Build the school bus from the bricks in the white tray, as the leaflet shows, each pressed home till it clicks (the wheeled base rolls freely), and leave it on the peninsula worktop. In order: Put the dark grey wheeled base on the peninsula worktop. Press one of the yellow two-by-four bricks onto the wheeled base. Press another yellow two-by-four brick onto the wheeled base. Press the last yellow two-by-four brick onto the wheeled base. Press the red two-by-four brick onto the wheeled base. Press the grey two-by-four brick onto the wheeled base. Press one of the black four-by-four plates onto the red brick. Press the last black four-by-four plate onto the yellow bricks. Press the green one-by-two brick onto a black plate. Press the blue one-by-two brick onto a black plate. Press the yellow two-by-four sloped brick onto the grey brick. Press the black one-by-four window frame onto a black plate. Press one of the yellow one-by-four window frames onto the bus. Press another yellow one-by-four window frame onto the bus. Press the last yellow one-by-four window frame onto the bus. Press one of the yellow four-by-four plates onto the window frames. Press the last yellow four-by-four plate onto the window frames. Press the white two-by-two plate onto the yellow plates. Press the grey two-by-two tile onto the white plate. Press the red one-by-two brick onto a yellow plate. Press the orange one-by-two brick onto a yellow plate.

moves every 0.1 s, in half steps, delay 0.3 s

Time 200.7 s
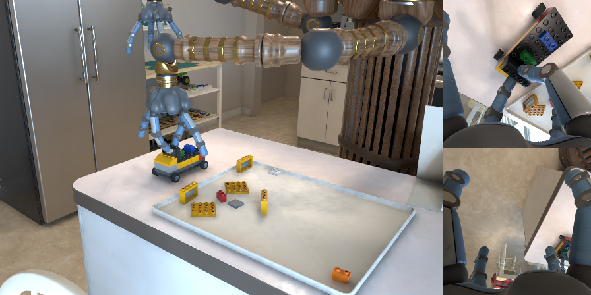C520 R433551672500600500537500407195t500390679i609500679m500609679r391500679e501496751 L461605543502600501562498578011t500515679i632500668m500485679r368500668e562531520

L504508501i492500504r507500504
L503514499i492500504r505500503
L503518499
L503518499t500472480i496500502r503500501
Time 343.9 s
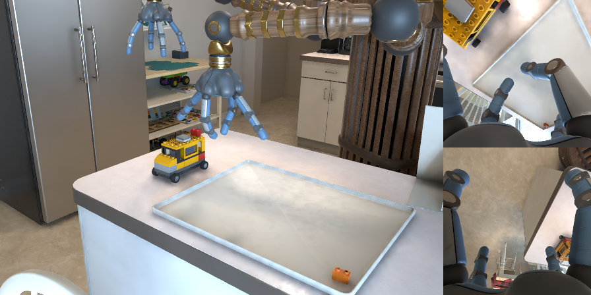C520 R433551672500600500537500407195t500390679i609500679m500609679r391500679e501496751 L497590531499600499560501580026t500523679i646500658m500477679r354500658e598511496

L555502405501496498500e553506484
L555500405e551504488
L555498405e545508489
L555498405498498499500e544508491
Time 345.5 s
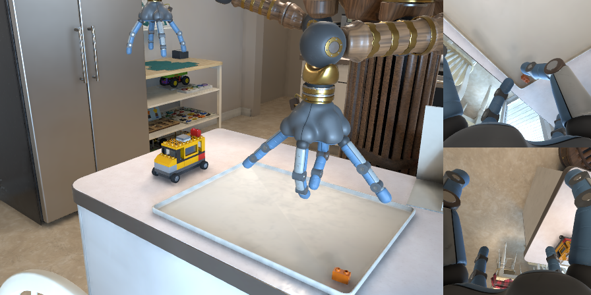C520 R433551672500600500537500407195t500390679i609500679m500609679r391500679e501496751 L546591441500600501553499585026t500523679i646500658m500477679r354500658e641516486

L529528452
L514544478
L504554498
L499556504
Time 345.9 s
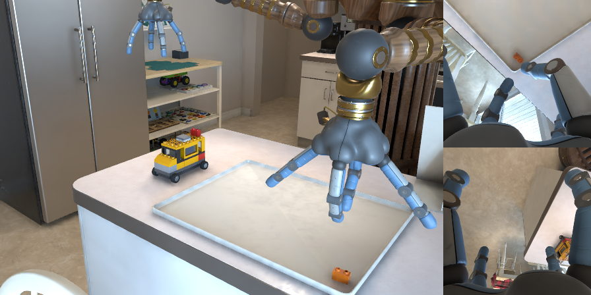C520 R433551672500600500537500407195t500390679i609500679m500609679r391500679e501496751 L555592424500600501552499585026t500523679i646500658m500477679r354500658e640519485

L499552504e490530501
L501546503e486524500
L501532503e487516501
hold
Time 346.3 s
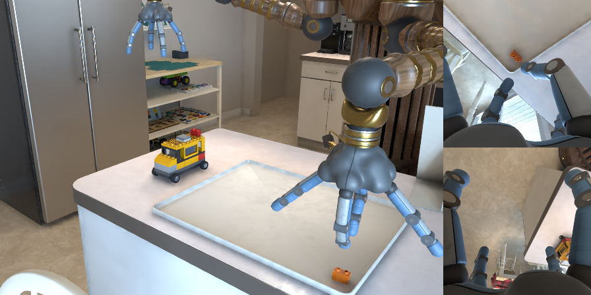C520 R433551672500600500537500407195t500390679i609500679m500609679r391500679e501496751 L558602419500600501552499586026t500523679i646500658m500477679r354500658e639526485

hold
L502496504
hold
hold
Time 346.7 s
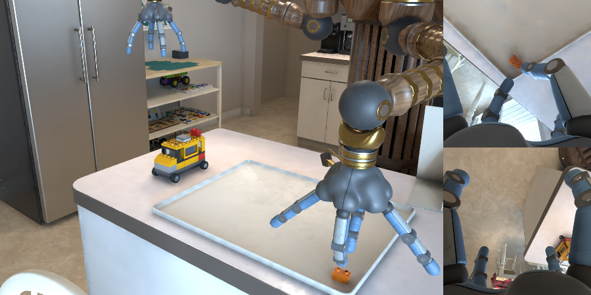C520 R433551672500600500537500407195t500390679i609500679m500609679r391500679e501496751 L558612419500600500552499586026t500523679i646500658m500477679r354500658e639529485

hold
L498496506
hold
hold
hold
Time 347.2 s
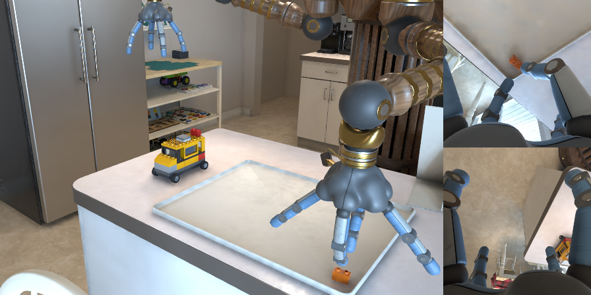C520 R433551672500600500537500407195t500390679i609500679m500609679r391500679e501496751 L558612419500600500552500586026t500523679i646500658m500477679r354500658e639529485

L499514504
L499532504500498500500
L501540503
L501538503
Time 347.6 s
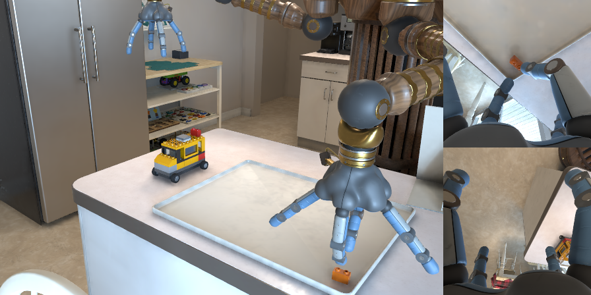C520 R433551672500600500537500407195t500390679i609500679m500609679r391500679e501496751 L558612419500600500552500586026t500523679i646500658m500477679r354500658e639529485

L502530504
L502522504
hold
L502500504
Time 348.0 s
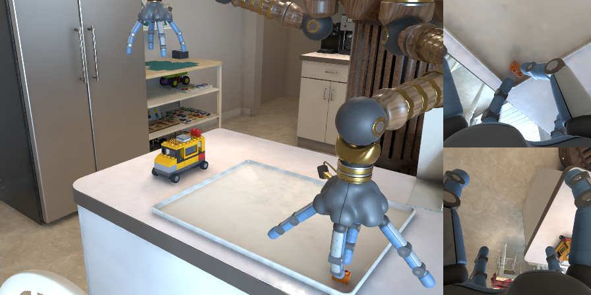C520 R433551672500600500537500407195t500390679i609500679m500609679r391500679e501496751 L557619419500600500551499586026t500523679i646500658m500477679r354500658e638534485

Lt500497500m500503500
Lt500494500m500505500
L501496503m500505500
Lt500494500m500506500
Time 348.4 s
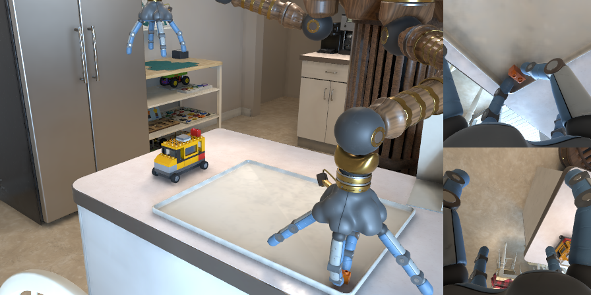C520 R433551672500600500537500407195t500390679i609500679m500609679r391500679e501496751 L558623419500600500551499586026t500523679i646500658m500477679r354500658e638536485

Lt500494500m500506500
Lt500494500m500506500
Lt500497498i499500501m500505497r501500501
Lt500497497i496500503m500506496r505500504
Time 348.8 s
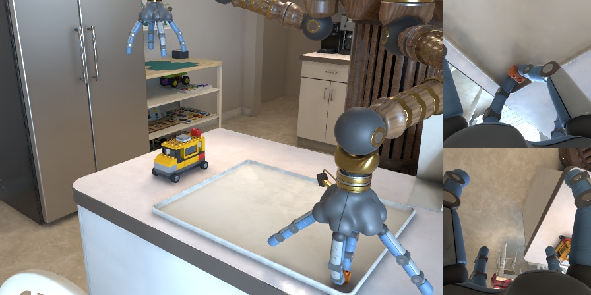C520 R433551672500600500537500407195t500390679i609500679m500609679r391500679e501496751 L558623419500600500551500586015t500516679i646500658m500482679r354500658e638536485

Li495500504r506500505
Li494500505m500505497r506500505
Li492500506m500504497r507500505
hold
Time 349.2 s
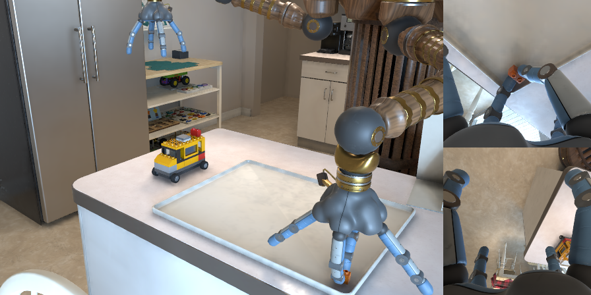C520 R433551672500600500537500407195t500390679i609500679m500609679r391500679e501496751 L558623419500600500551500586012t500515680i644500659m500484680r356500659e638536485

Lr505500504
L501494503i497500502r504500503
L501478503e490484501
L501454503
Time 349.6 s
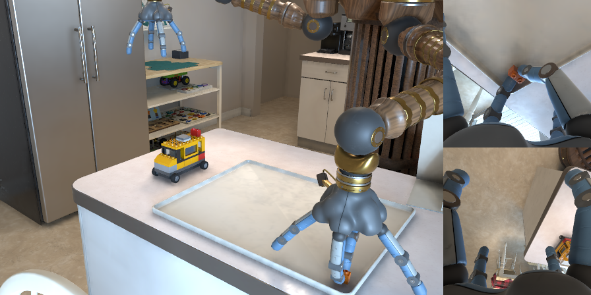C520 R433551672500600500537500407195t500390679i609500679m500609679r391500679e501496751 L558623419500600500551500586012t500515679i635500666m500484679r365500666e638536485

L503424502
L502402504
L501390503e493446503
Re494510491 L498392506e489444502
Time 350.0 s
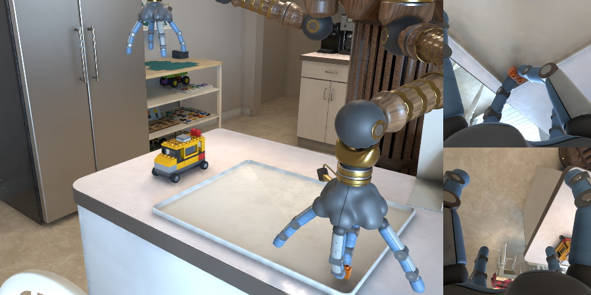C520 R433551672500600500537500407195t500390679i609500679m500609679r391500679e501496751 L557619419500600500551500586012t500515679i633500668m500484679r368500669e638532485

L484408525e485456505
L464432548e482468505
L447462570500502500500e477480502
L437488583e475490503
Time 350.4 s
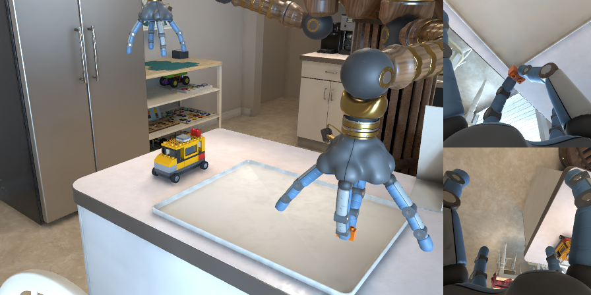C520 R433550672500600500537500407195t500390679i609500679m500609679r391500679e500496751 L557599419500600500551500586012t500515679i633500668m500484679r368500669e640521485

L432500590503502499500e465498503
L432498590503504499500e457500503
L433498588e455502504
L432498590502504501500e453500506
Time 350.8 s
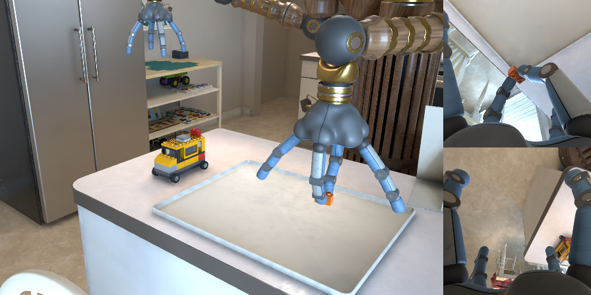C520 R433551672500600500537500407195t500390679i609500679m500609679r391500679e500497751 L546587433500600499551500586012t500515679i633500668m500484679r368500669e638515486

L435498589e446500506
L435498589e442500508
L433498588502502501500e439502510
L432498590502504501500e435502512
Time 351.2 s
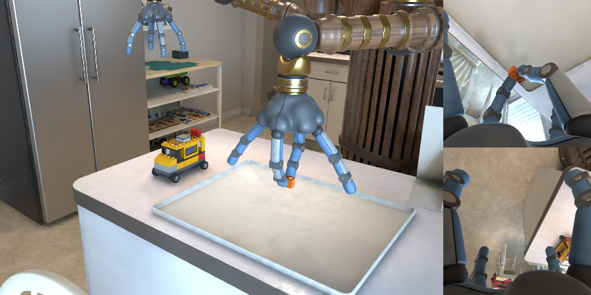C520 R433551672500600500537500407195t500390679i609500679m500609679r391500679e500497751 L533588450501600500553499585012t500515679i633500668m500484679r368500669e630514487

L432498590500504500500e431506515
L435498589500504500500e427508517
L435500589e425508520
L433500588502502501500e424504525
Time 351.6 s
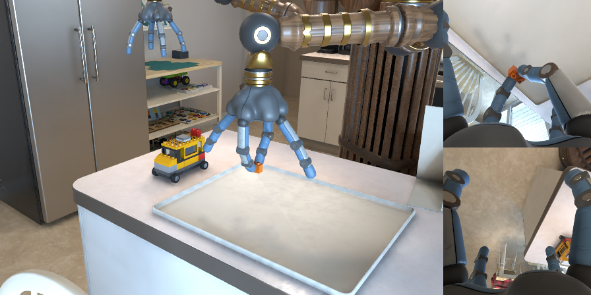C520 R433551672500600500537500407195t500390679i609500679m500609679r391500679e500497751 L516588472501600501555499584012t500515679i633500668m500484679r368500669e619513489

L433498588502504501500e422506528
L434498586e420508531
L434498586502502501500t500496498i499500501m500504499e422508535
L435500589502504501500e419506540
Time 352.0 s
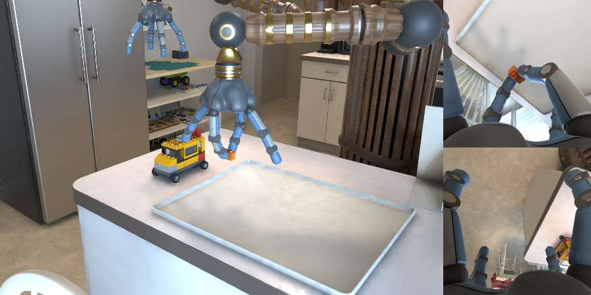C520 R433551672500600500537500407195t500390679i609500679m500609679r391500679e500496751 L503588489501600501556499583012t500515679i633500668m500484679r368500669e605513493

L435500589e418508545
L434498586500502500500e417508551
L434498586500502500500e419512555
L434500586502504501500e421512559
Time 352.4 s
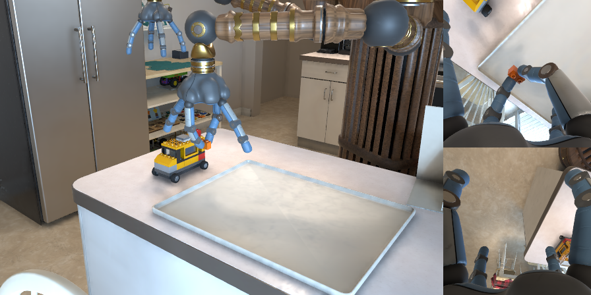C520 R433551672500600500537500407195t500390679i609500679m500609679r391500679e500496751 L486588511502600502559497581012t500515679i632500668m500483680r368500669e589514500

L438502584e425514561
L443502577499502502500e428512563
L460510555499502502500e447516549
L479518532e469520530
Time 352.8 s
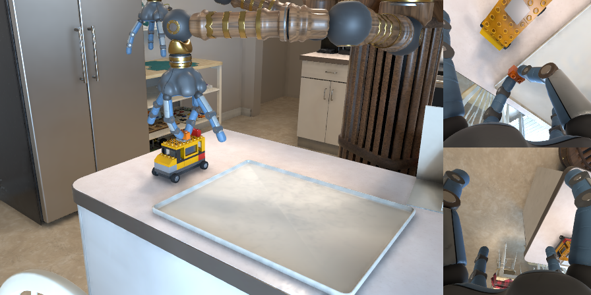C520 R433551672500600500537500407195t500390679i609500679m500609679r391500679e500496751 L472588528502600502560497580012t500515679i632500669m500483680r368500669e573515511

L495514511e483514515
L502504501
hold
hold
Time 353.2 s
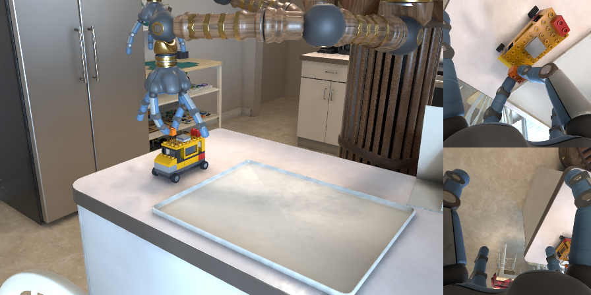C520 R433551673500600500537500407195t500390679i609500679m500609679r391500679e500496751 L461591543503600502561497579012t500515679i632500669m500483680r368500669e562517521

hold
hold
Lm500505497
L505498496
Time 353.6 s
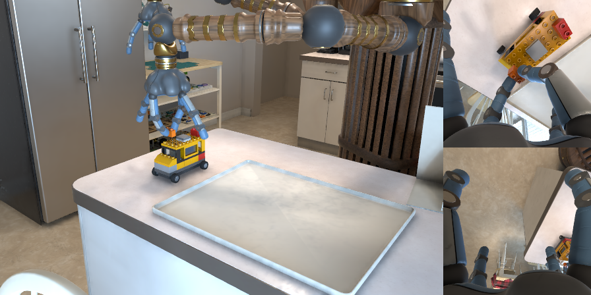C520 R433551672500600500537500407195t500390679i609500679m500609679r391500679e501496751 L460592543502600502561497579012t500515679i632500669m500483680r368500669e562517521

L506500494
hold
hold
hold
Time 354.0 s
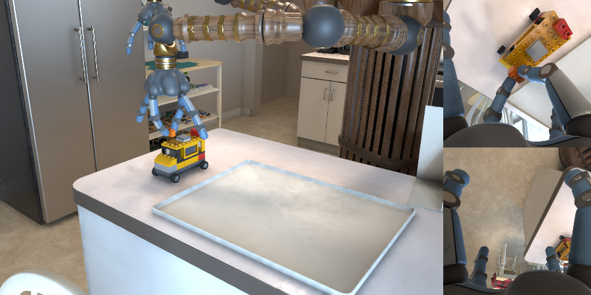C520 R433551672500600500537500407195t500390679i609500679m500609679r391500679e501496751 L460592543502600502561497579012t500515679i632500669m500483679r368500669e562517521

L503508502496500502500
L503518502494500506500
L504522501
L506520499
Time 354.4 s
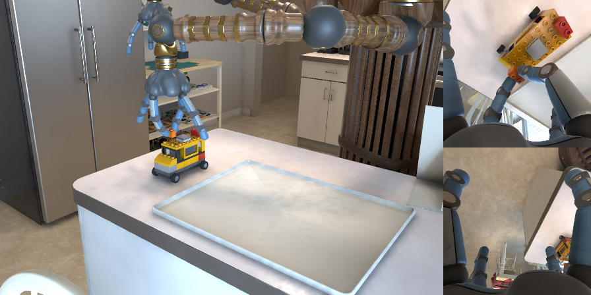C520 R433551672500600500537500407195t500390679i609500679m500609679r391500679e501496751 L461592543502600502561497579012t500515679i632500669m500483679r368500669e563517520

L504514501
L503506499
L502502501
hold
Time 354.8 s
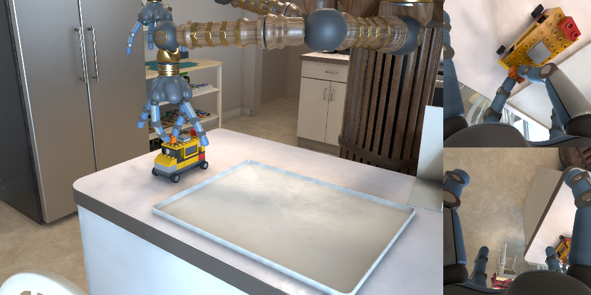C520 R433551672500600500537500407195t500390679i609500679m500609679r391500679e501496751 L461597543500600500561501579012t500515679i632500669m500483679r368500669e564519519

L503500499
L504500498
hold
L503500499
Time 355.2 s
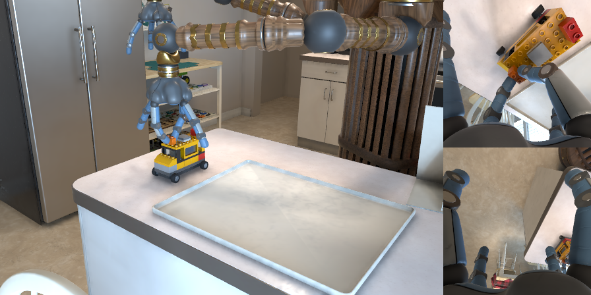C520 R433551672500600500537500407195t500390679i609500679m500609679r391500679e501496751 L461598543500600500561501579012t500515679i632500669m500483679r368500669e563520519

hold
hold
hold
L504498501499500502500t500490494i501500499m500515492r499500499
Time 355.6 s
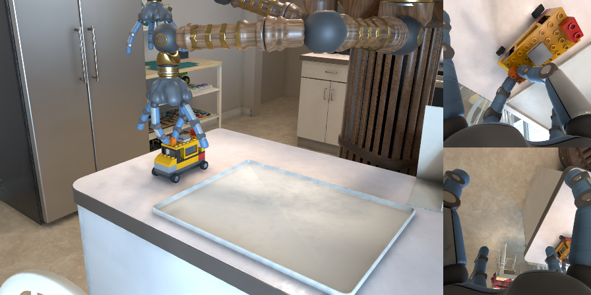C520 R433551672500600500537500407195t500390679i609500679m500609679r391500679e501496751 L461598543500600500561501579012t500515679i632500669m500483679r368500669e563520519

L504500501t500480487i499500500m500529481r501500501
L504504501499500502500t500472479i496500502m500541468r505500503
L503510499t500472479i492500505m500541467r508500505
L503514499t500473480i492500505
L503516499t500474481i491500505r507500504
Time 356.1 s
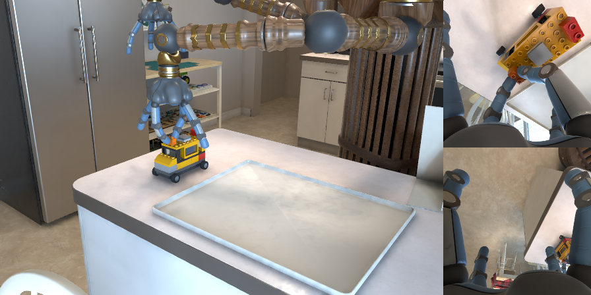C520 R433551672500600500537500407195t500390679i609500679m500609679r391500679e500496751 L461598543499600499561501579010t500513678i631500669m500484679r368500668e564520519

Lr506500503
L503512499i495500502
L503508499i496500502r504500502
L503502499
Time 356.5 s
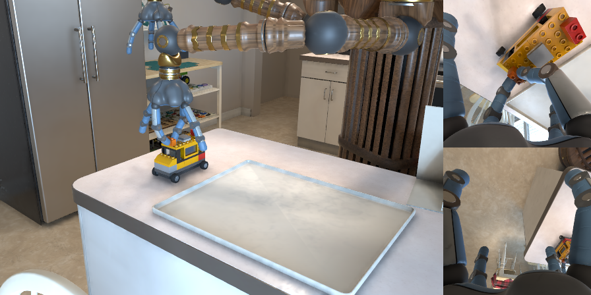C520 R433551672500600500537500407195t500390679i609500679m500609679r391500679e500496751 L461600543498600499561502579008t500512677i622500674m500484678r376500673e564521519

L503500499t500474482i498500501r503500501e493498507
L503498499
L504496501
hold
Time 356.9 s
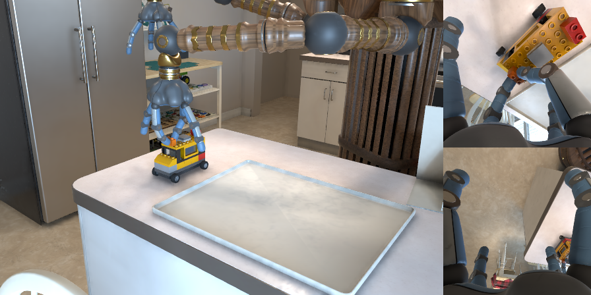C520 R433551672500600500537500407195t500390679i609500679m500609679r391500679e500497751 L461600543499600499561502579008t500512677i617500677m500484678r382500676e564521519

hold
L503498499
hold
hold
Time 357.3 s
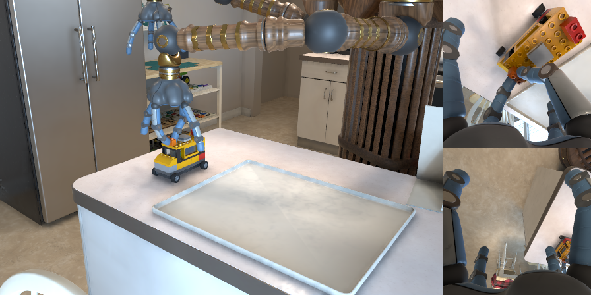C520 R433551672500600500537500407195t500390679i609500679m500609679r391500679e500496751 L461599543499600499561502579009t500512677i616500677m500484678r384500677e564520519

Lt500475482m500540468r501500500
Lt500487492m500521487
Lt500501500m500501500r499500500
Lm500499500r499500500
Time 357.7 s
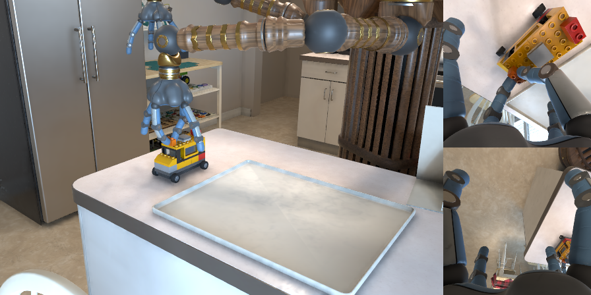C520 R433551672500600500537500407195t500390679i609500679m500609679r391500679e501496751 L461599543499600499561502579009t500512677i616500677m500484678r384500677e564520519

Lt500501500m500499500
Lt500501499m500498499
Lt500503499m500497499
Lt500503499m500497499
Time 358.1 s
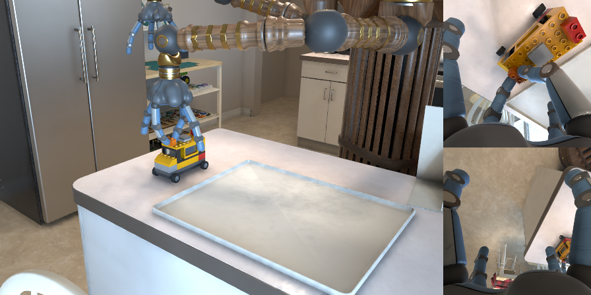C520 R433551672500600500537500407195t500390679i609500679m500609679r391500679e501496751 L461599543499600499561502579013t500515678i616500677m500483679r383500677e564520519

Lt500503500i505500497m500498500r495500497
L503488499t500503501i517500491r484500491
L503472499i520500488r480500488
L503462499500502500500t500502501i519500488r481500487
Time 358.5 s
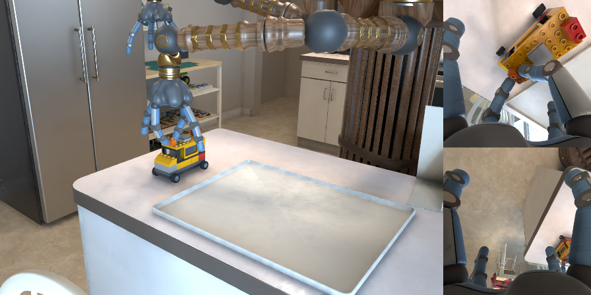C520 R433551672500600500537500407195t500390679i609500679m500609679r391500679e500496751 L461599543499600499561502579018t500517677i616500677m500480678r383500677e564520519

L504464501500506500500i514500490r487500491
L503474499500512500500t500501501i509500493r491500494
L503486499500524500500i504500496r495500496
L503494499500532500500e489500510
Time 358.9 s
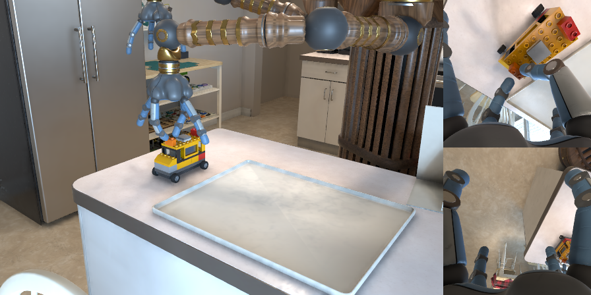C520 R433551672500600500537500407195t500390679i609500679m500609679r391500679e501496751 L461595543499600499562502579022t500520678i636500666m500479678r364500665e564518519

L503496499500534500500i503500497r498500498
L503496499500534500500
L504498498501534498500
L504498498501536498500i505500496r497500497
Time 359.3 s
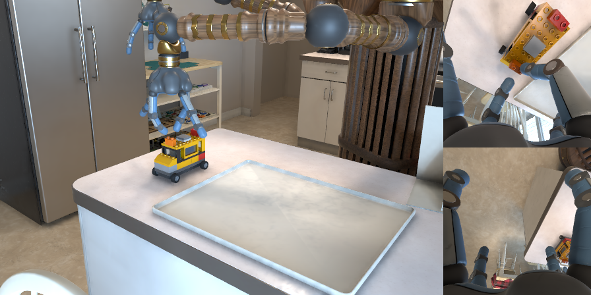C520 R433551672500600500537500407195t500390679i609500679m500609679r391500679e500496751 L461591543499600499574502567023t500521679i642500661m500479678r356500660e564516519

L503498499500536500500e493506507
L503496499500534500500i502500498
L503496499500534500500
L503498499500536500500
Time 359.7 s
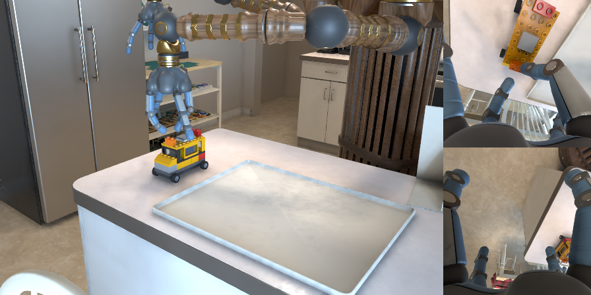C520 R433551672500600500537500407195t500390679i609500679m500609679r391500679e501496751 L461591543499600500589501545023t500521679i644500659m500479678r356500660e564517519

L503498499500536500500e489504510
L503498499500534500500
L503498499500534500500
L503498499500534500500
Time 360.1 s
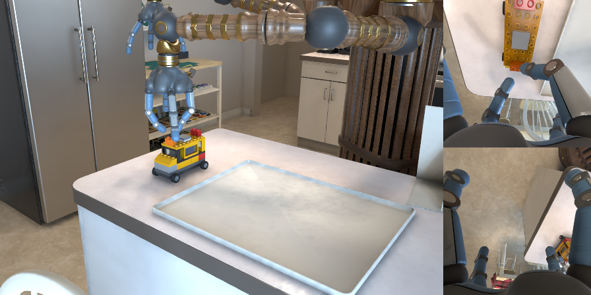C520 R433551672500600500537500407195t500390679i609500679m500609679r391500679e501496751 L461591543499600500598501518023t500521679i646500657m500479678r356500660e564518519

L503498499500536500500
L503498499500536500500e489504510
L503498499500534500500
L503498499500534500500
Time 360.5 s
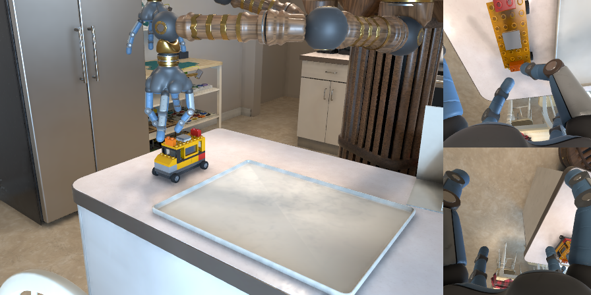C520 R433551672500600500537500407195t500390679i609500679m500609679r391500679e501496751 L461590543499600500600501492023t500521679i646500657m500479678r356500660e564518519

L503500499500534500500
L503498499500534500500
L504498501498532499500e491502511
L504498501498526499500
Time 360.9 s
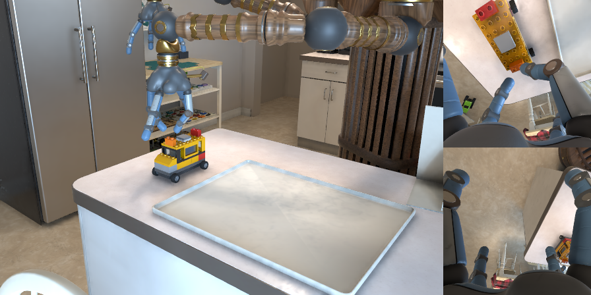C520 R433551672500600500537500407195t500390679i609500679m500609679r391500679e501496751 L461590543500600500593501465023t500521679i646500657m500479678r356500660e564519519

L502498501500522500500
L503498499500514500500
hold
hold
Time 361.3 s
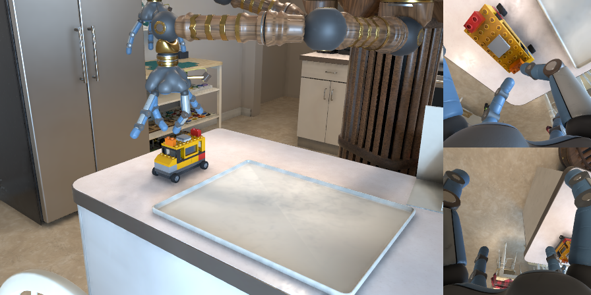C520 R433551672500600500537500407195t500390679i609500679m500609679r391500679e501497751 L461590543500600500582500443023t500521679i646500657m500479678r356500660e563519519

Lt500496500m500502501r498500498
Lt500495500m500504501
Lt500495500m500505500
Lt500495500m500506500r497500497
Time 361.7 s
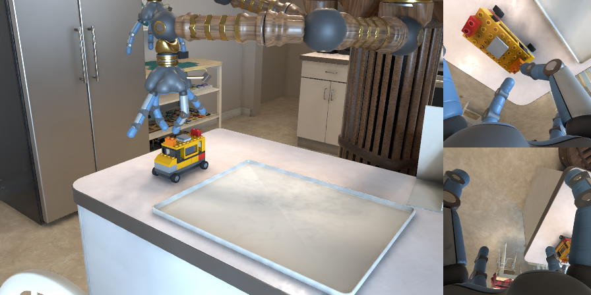C520 R433551672500600500537500407195t500390679i609500679m500609679r391500679e501497751 L461590543500600500579500438023t500521679i646500657m500479679r357500660e563519520

Lt500495500m500506500
Lt500495500m500506500
Lt500494500m500507499
Lt500494500m500507499
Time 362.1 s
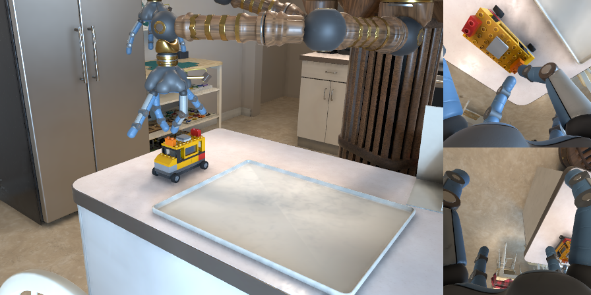C520 R433551672500600500537500407195t500390679i609500679m500609679r391500679e501497751 L461590543500600500579500438012t500515679i646500657m500484679r358500661e563519520

L503500499t500495497i499500501m500508496
L503508499t500486491i495500504m500522487r499500499
L503514499t500483490i493500506m500525484r506500505
L503512499t500490495i492500506m500515492r512500509
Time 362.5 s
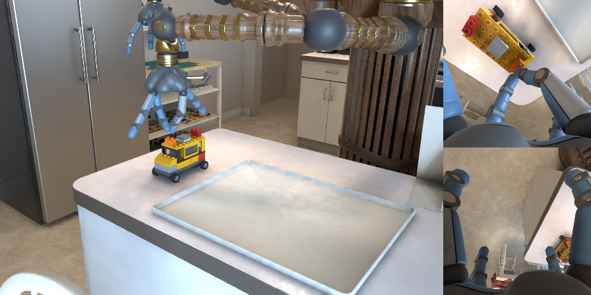C520 R433551672500600500537500407195t500390679i609500679m500609679r391500679e501497751 L461590543500600500579500438000t500508680i646500657m500491680r358500661e563519520

L503508499t500498499i492500506m500504498r511500508
L504510501t500498498i492500506m500504497r504500503
L504512501t500498498i492500505m500504497r498500499
L503512499i493500504m500504497r495500496
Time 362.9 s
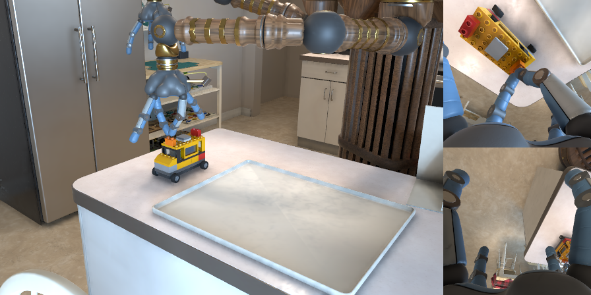C520 R433551672500600500537500407195t500390679i609500679m500609679r391500679e501497751 L461593543500600500579500438000t500507679i638500664m500493679r367500668e563521520

L503516499t500485491i498500501m500521486r495500496
Lt500475482i499500501m500535472r496500497
L501514498t500471478i495500503m500541465r498500499
L501510498t500471478i492500505r501500500e493504507
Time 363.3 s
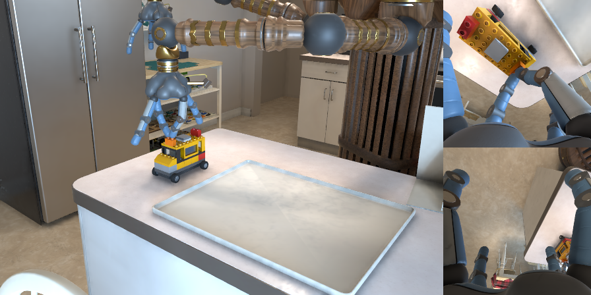C520 R433551672500600500537500407195t500390679i609500679m500609679r391500679e501496751 L461594543500600500579500438000t500508679i629500670m500492678r368500669e563522519

L503504499t500472479m500539466e493498507
L503502499t500480486i504500498m500529478r497500497
L503498499t500495496i516500490m500509493r489500492
L504492501t500505501i516500489m500496501r486500489
